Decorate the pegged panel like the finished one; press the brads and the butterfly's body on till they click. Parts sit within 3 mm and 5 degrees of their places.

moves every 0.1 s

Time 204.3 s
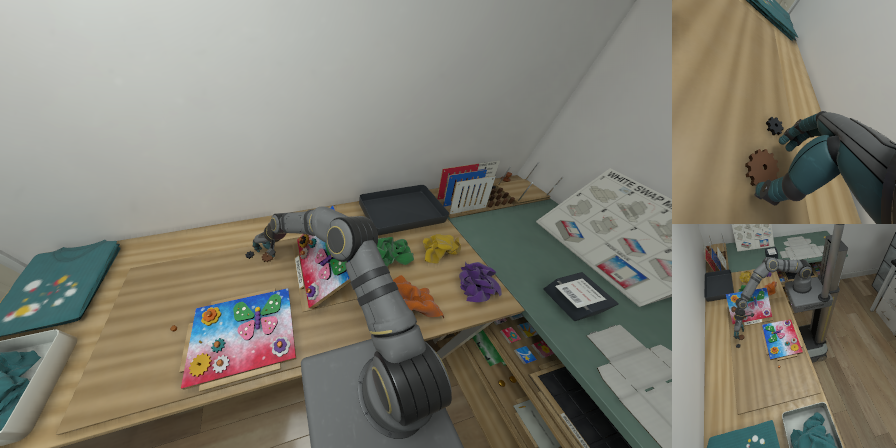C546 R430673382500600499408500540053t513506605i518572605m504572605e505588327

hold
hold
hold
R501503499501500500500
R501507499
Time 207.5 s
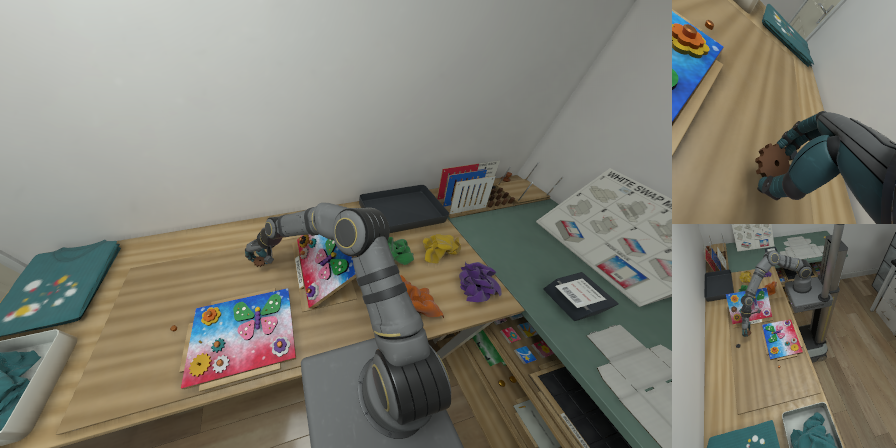C546 R428666365500600501402500522039t513512604i518564605m503564605e509580324

R490496436500479499500
R487500436499479500500
R483501437499480500500
R480502438499481500500
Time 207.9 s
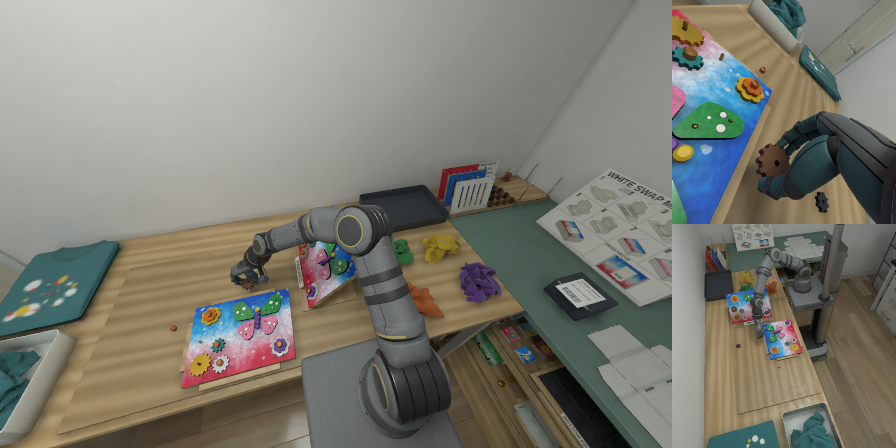C546 R423666343500600500400500497039t513512604i518564605m503564605e509576322

R476502440499482500500
R473501441499482500500
R470501443500483500500
R467500444500484500500
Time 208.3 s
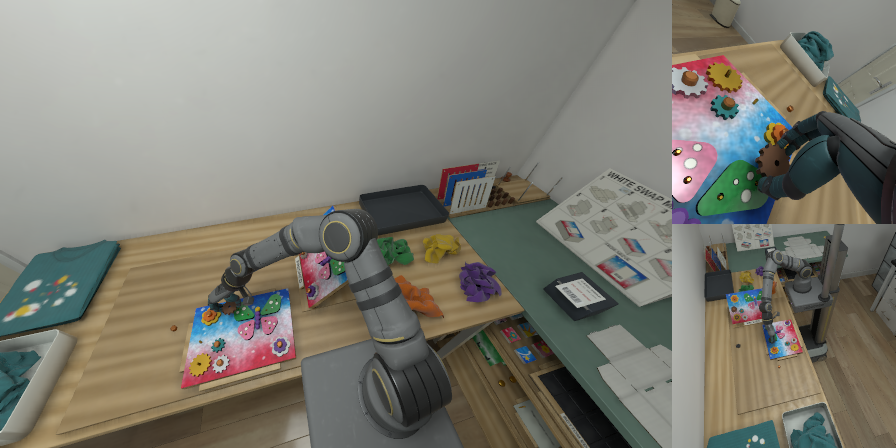C546 R413667323500600500403500476039t513512604i518564605m503564605e503576319

R465500447500486500500
R464501450500487500500
R469504458500489501500
R477507469499492501500
